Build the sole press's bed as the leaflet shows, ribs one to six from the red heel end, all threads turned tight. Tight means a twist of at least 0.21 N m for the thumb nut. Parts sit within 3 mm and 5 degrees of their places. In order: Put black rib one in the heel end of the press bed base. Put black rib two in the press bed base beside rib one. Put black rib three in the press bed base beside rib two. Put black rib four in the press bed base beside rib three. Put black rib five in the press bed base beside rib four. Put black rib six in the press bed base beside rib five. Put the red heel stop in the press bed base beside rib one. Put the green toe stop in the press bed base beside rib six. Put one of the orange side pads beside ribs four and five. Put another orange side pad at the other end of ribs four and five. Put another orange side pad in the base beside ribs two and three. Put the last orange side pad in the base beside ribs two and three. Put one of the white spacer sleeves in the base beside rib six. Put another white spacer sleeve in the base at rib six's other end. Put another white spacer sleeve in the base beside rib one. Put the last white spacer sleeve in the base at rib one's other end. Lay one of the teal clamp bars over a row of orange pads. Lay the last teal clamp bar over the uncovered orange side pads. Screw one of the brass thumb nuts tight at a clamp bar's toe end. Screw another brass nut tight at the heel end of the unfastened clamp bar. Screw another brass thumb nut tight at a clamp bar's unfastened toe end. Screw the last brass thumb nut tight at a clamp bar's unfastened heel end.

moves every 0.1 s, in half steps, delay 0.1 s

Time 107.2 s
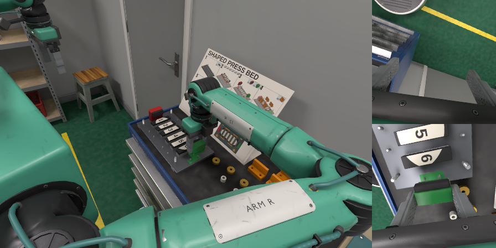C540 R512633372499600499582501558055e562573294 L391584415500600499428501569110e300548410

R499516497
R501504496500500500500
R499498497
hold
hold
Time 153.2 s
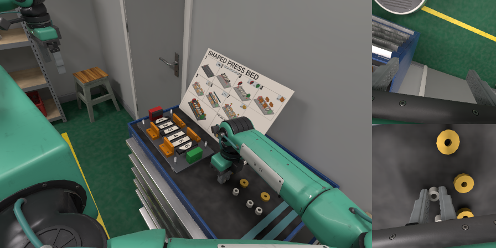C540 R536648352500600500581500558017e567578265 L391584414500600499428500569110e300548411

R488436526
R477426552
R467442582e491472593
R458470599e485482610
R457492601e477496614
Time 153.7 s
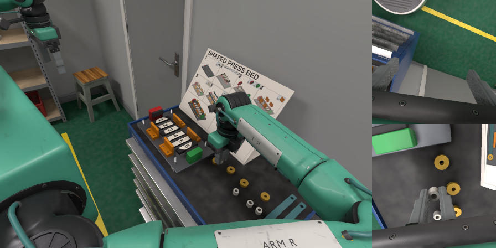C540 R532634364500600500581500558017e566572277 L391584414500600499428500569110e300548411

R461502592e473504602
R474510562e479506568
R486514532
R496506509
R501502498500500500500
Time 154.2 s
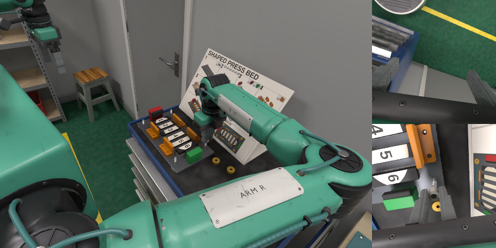C540 R523634385500600500581500558017e560572299 L391584415500600499428501569110e300548411

hold
hold
hold
R499502497
R499506497500502500500
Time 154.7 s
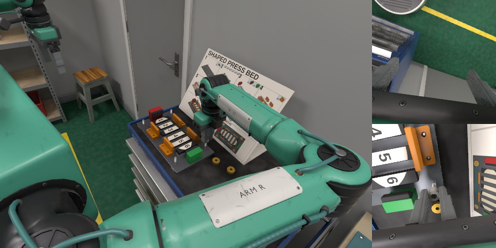C540 R523635385500600500581500558017e560572300 L391584414500600499428501569110e300548411

R499508497500514500500
R499510497500526500500
R501510498500530500500
R501508498502530501500
R499508497502532501500
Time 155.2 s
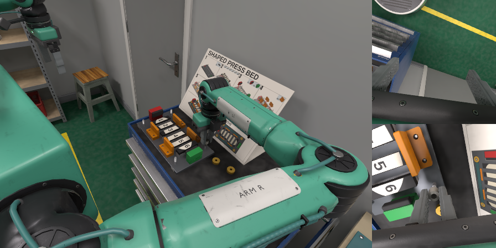C540 R523638385499600499591501542017e560574300 L391584414500600499428500569110e300548411

R501510496500530500500
R501510496500518500500
R499510497
R499508497
R499508497
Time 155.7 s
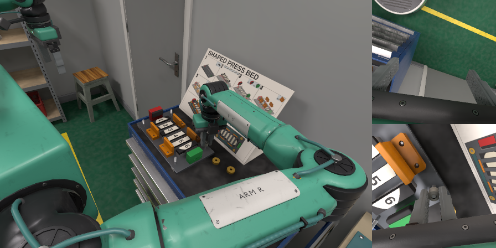C540 R523641385499600500597501525017e560576300 L391584414500600499428500569110e300548411

R499508497
R499510497
R501510498
R501508498
R499508497
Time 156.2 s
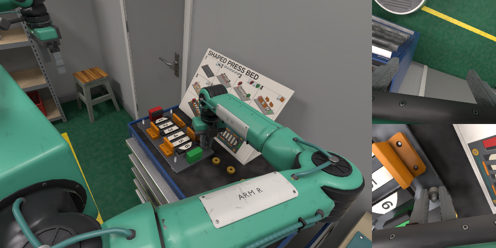C540 R523644385499600500597501525017e560578300 L391584414500600499428501569110e300548411

R499508497
R501504496
R501502496500500500510
hold
hold
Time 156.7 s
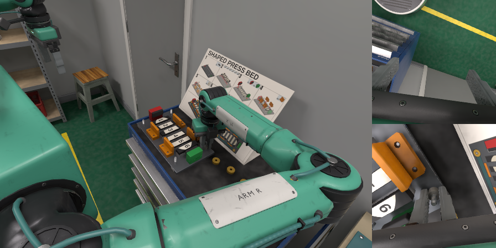C540 R523645385499600500597501525027e560578300 L391584414500600499428501569110e300548411

hold
hold
hold
R499482497
R501464496
R508446481
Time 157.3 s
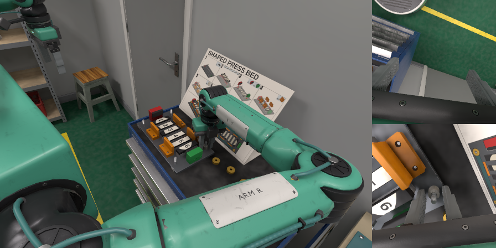C540 R523642385499600500597501525027e560577300 L391584414500600499428501569110e300548411

R518434459500498500500
R532448430500494500500
R544472409500494500500e523480407
R547490399500494500500
R547496399500494500500
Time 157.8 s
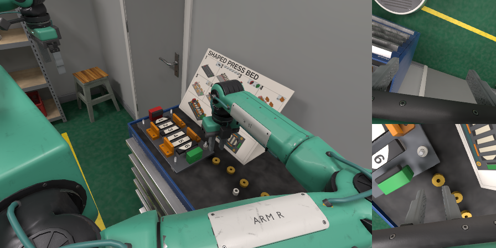C540 R532631366499600500596500529027e566571279 L391584414500600499428501569110e300548411

R547504399498494499500
R544514404498494499500
R538532417500494500500
R530546433500496500503
R517542461
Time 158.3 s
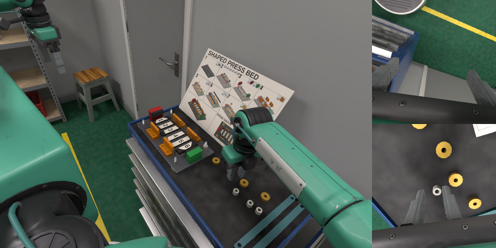C540 R543638342500600500594500534027e566575252 L391584414500600499428501569110e300548411

R506532484497498501500e499506490
R501516496
R498504499500500500500
R498498499
hold
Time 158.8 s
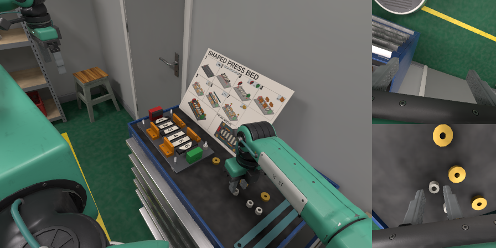C540 R544642341499600500594501535030e566576251 L392584414500600499428501569110e300548411

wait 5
R498500499
hold
hold
R498498499
hold
R498500499
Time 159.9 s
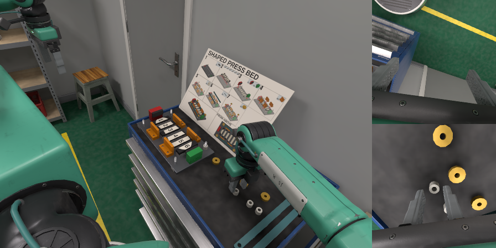C540 R544642341499600500594501535030e566576251 L392584414500600499428500569110e300548411

R499514497
R499528497
R499528497
R499522497
hold
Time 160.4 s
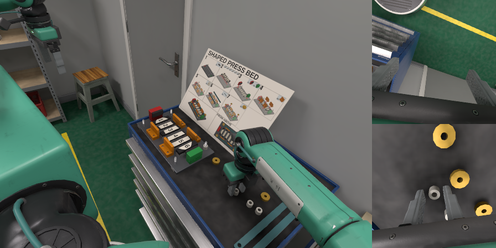C540 R544648341499600500594501535030e566578251 L392584414500600499428500569110e300548411

R498502499
R498498499500500500479
hold
hold
hold
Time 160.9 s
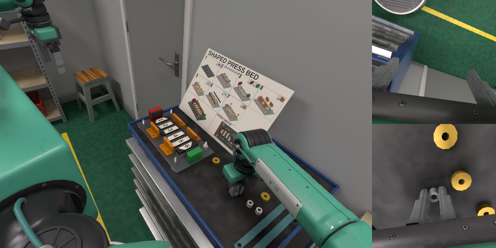C540 R544649341499600499594501535016e566578252 L392584414500600499428500569110e300548411

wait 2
R498482499
R493462500
R473438501
R452424504e502468516
R422440509e503472538
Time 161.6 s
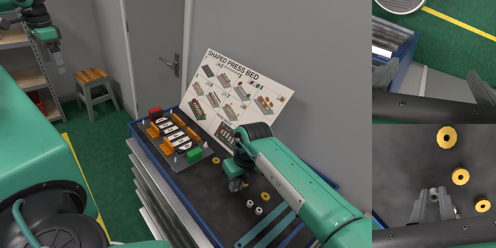C540 R542641341499600500594501535016e566576252 L392584414500600499428500569110e300548411

R399468515e505488558
R391488526500500500500e504494582
R394498537e499498600
R403498553e491496614
R409498565e485500620
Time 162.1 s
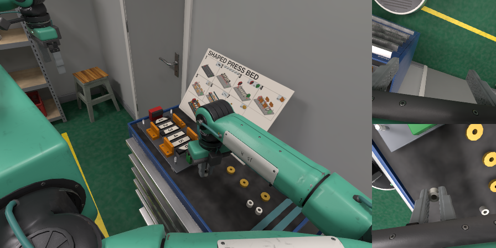C540 R513633349500600499594500535016e566571277 L392584414500600499428500569110e300548411

R420500570e476502616
R433506566e473502602
R456508545e478506569
R477510523
R492510504
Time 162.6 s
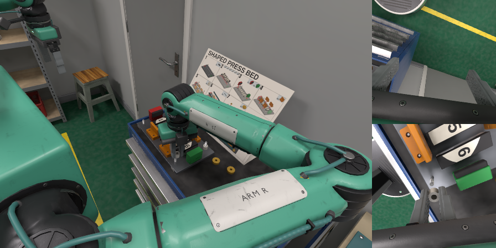C540 R496634365500600499594501535016e561571299 L391584415500600499428500569110e300548411

hold
hold
hold
hold
R502502497
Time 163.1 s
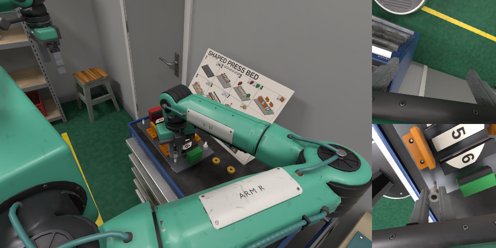C540 R495635366499600499594501535016e560572300 L391584414500600499428500569110e300548411

R502506497502498501500
R501510496502486501500
R501510496500474500500
R499510497500470500500
R499510497500468500500
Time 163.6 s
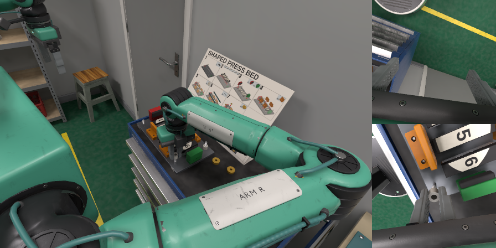C540 R495637365499600500589501545016e560574300 L391584414500600499428500569110e300548411

R499508497500468500500
R499508497502472501500
R499510497502482501500
R499510497
R501510498
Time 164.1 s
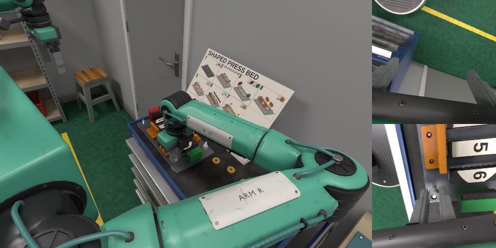C540 R495640365499600500575501566016e560576300 L391584414500600499428501569110e300548411

R499510497
R499510497
R499508497
R499508497
R499510497
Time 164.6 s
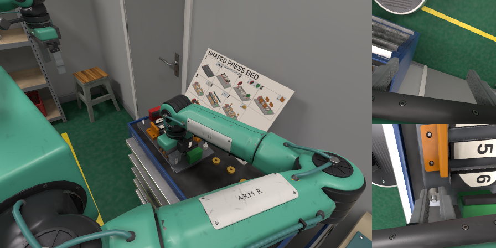C540 R495643366499600500575501566016e560578300 L391584414500600499428501569110e300548411

R499510497
R499508497501500498500
hold
R499500497500500500511
hold
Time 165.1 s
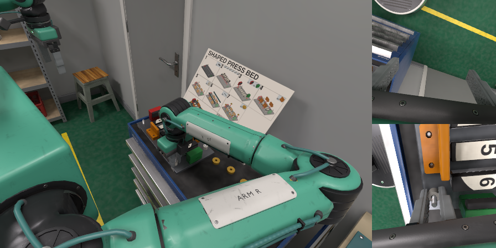C540 R495645366500600500575500566016e560578300 L391584414500600499428500569110e300548411

hold
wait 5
R502500497
hold
R501498496
hold
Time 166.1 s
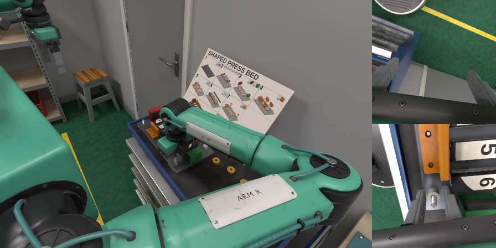C540 R495646365499600500575501566027e560579300 L391584414500600499428501569110e300548411

hold
R501482498
R504464493
R517450471
R534446446500502500500e520464437
R556464427500504500500
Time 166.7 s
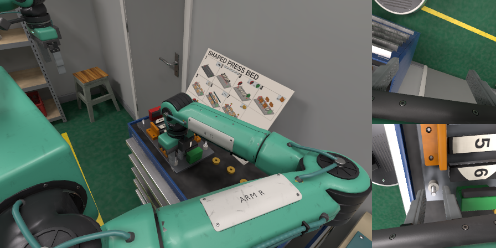C540 R498637361499600500575500566027e563573292 L391584415500600499428501569110e300548411

R571488418500506500500
R584500424
R596498439500504500500
R601498449498506499500
R605498454498506499500
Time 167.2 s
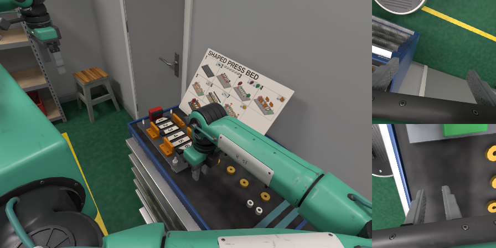C540 R517634344499600501578500563027e567572265 L392584414500600499428500569110e300548412

R605502457500506500500
R604506459
R596518463498504499500
R580530469498504499503
R551532481
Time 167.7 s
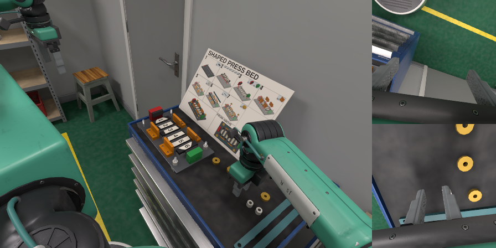C540 R548637332499600500581501559028e564575240 L392584414500600499428500569110e300548412

R523526491501502498500
R505516496
R498504499
hold
hold
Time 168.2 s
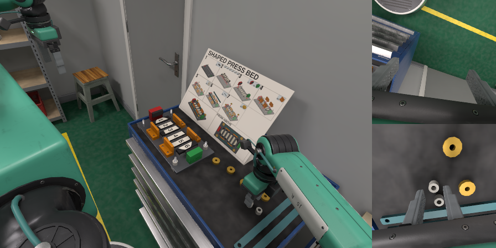C540 R554642331499600500581501558030e563576239 L392584414500600499428500569110e300548412

hold
hold
R498498499
R497498501e503494507
hold
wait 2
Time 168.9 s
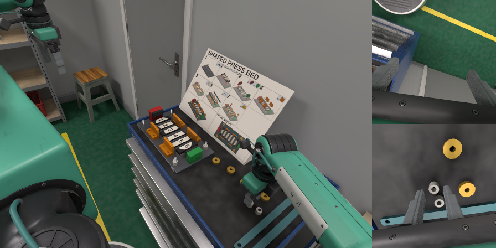C540 R553642331500600500581500558030e563575239 L392584414500600499428500569110e300548411

hold
R499514497e501516503
R499530497e501520503
R499530497
R500520500
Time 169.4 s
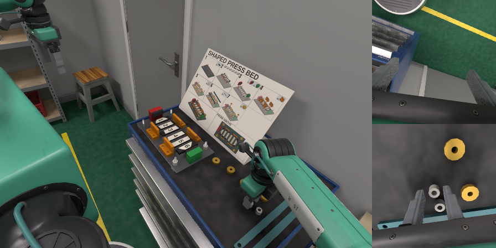C540 R553647331499600500581501558030e563578239 L392584414500600499428500569110e301548411

R498512499
hold
hold
R499498497500500500479
hold
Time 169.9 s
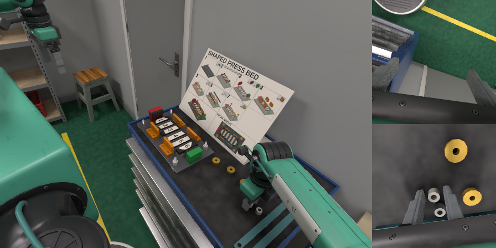C540 R553649331499600500581500558030e563579240 L392584414500600499428500569110e301548411

hold
hold
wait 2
R498482499
R496464502
R491438513
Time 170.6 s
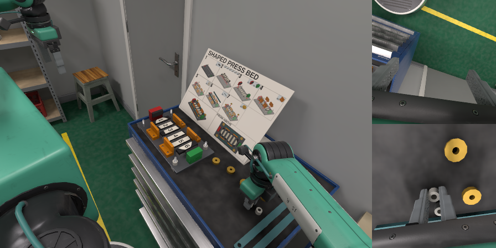C540 R553648331499600500581501558017e563578239 L392584414500600499428500569110e301548411

R482418527
R468422548
R454438570e515474579
R445462583e512476601
R440482590e508484608
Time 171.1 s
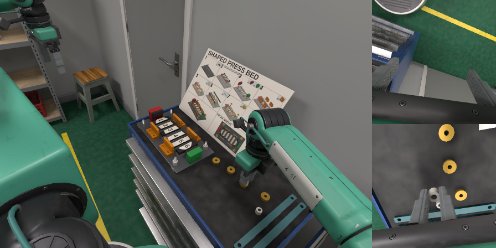C540 R547629342500600500581500558017e566572251 L392584414500600499428500569110e301548411

R442494591e501494611
R440498590e495496609
R439500589
R439498592
R442498591
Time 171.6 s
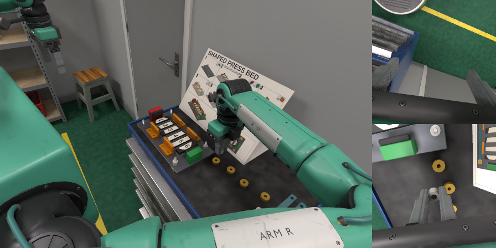C540 R530627367499600499581501558017e565569281 L392584414500600499428500569110e301548411

R440498590
R440498590
R441498588
R441498588e451494592
R441498588
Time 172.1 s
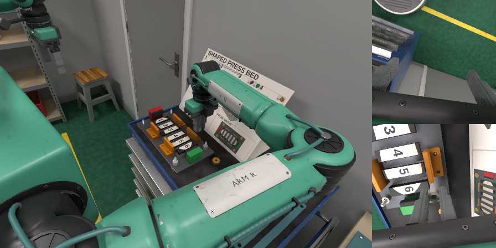C540 R512627396499600499581501558017e553569316 L391584414500600499428500569110e300548410

R443498589
R443498589
R442502591
R443506587
R448518578
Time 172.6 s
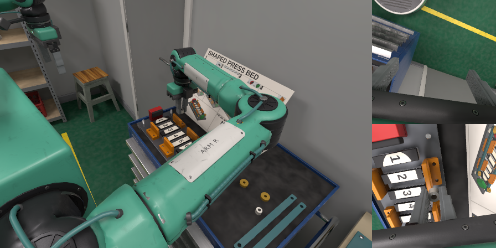C540 R496628422499600499581501558017e533570340 L391584414500600499428500569110e301548410

R457528565
R476530537
R494526513
R503516499
hold
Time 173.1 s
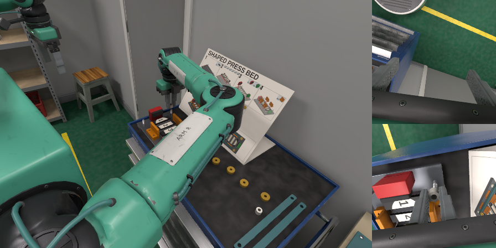C540 R488635434500600500581501558017e523575348 L391584414500600499428501569110e301548410

hold
hold
hold
hold
hold
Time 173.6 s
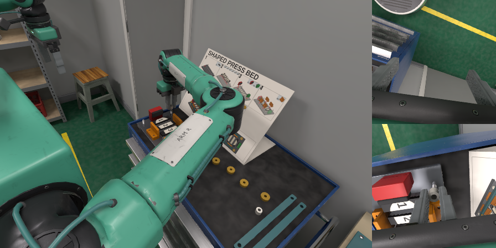C540 R488635434500600500581501558017e523575348 L391584414500600499428501569110e301548410

R502496494
hold
hold
hold
R501502498
R501504498
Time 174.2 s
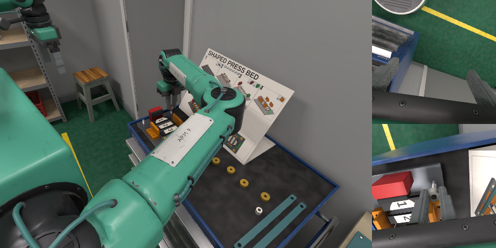C540 R488635434499600500581501558017e523575348 L391584414500600499428501569110e301548410

R502506497500508500500
R501508496501520498500
R499510497501528498500
R499508497500532500500
R501508496500532500500
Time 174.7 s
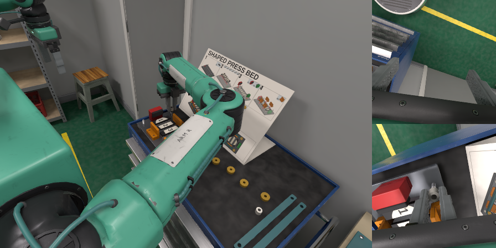C540 R488638434500600500591500541017e523576348 L391584414500600499428501569110e301548410

R501508496500530500500
R499508497500524500500
R499508497
R499510497
R501510496
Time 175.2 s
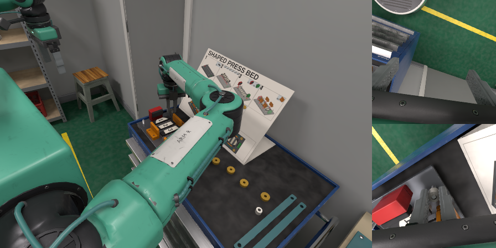C540 R488641434500600500597500525017e523577348 L391584414500600499428501569110e301548410

R501508496
R501508498
R501508498
R499508497
R501508496
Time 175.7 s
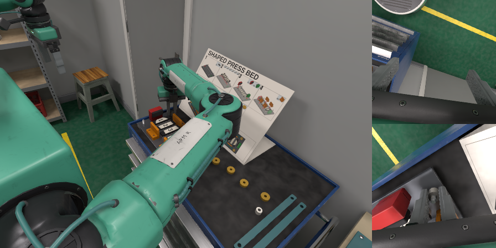C540 R488644434500600500597500525017e523579348 L391584414500600499428501569110e301548410

R501508496
R499506497
hold
R499500497500500500510
hold
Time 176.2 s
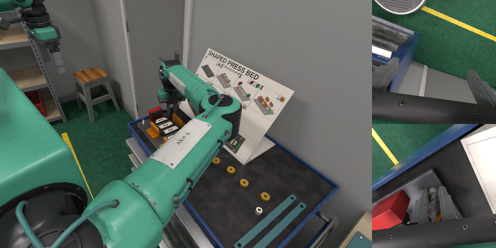C540 R488645434500600500597500525017e522580348 L391584414500600499428500569110e301548410

hold
hold
hold
hold
R501482496
R504464493
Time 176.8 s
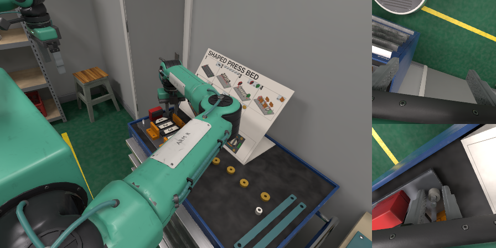C540 R488645434500600499597500525027e522580348 L391584414500600499428501569110e301548410

R513442480
R523424462
R537432441500498500500
R549450422
R556472412500498500500
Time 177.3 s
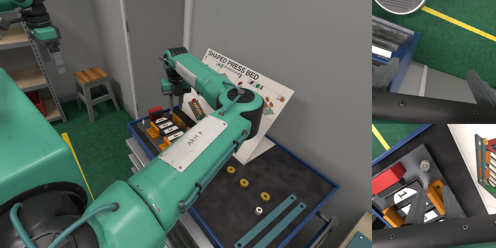C540 R496629422500600500597500526027e535570337 L391584414500600499428501569110e301548410

R559490407
R560498406499498502500
R559498404499496502500
R557498406
R559500407498498499500
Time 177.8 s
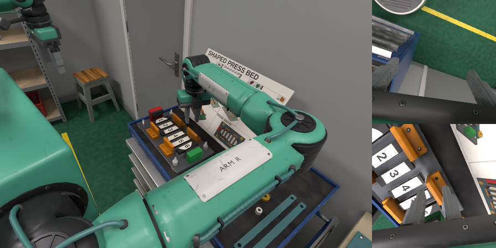C540 R511627399499600500596500529027e551569318 L391584414500600499428501569110e301548410

R560500406498498499500
R559500404e539498406
R557498406499498502500e532498404
R559498407499496502500e526502402
R559500407e521502396
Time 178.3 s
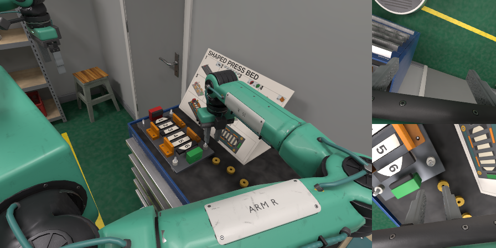C540 R527627374499600500595500530027e563569291 L391584414500600499428501569110e300548411

R557500406500498500500
R557498406
R559496407498496499500
R559500407
R557504406500498500500
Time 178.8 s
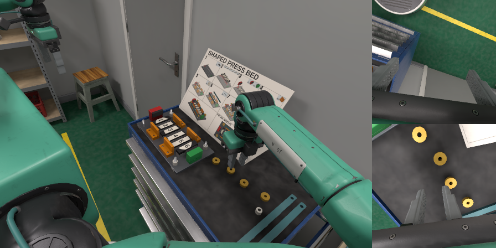C540 R544627349500600500594500533027e566570261 L391584414500600499428501569110e300548410

R555514409e485508404
R553528413500498500500e481510413
R543548432e483514436
R529560452498498499503e489520459
R517550475
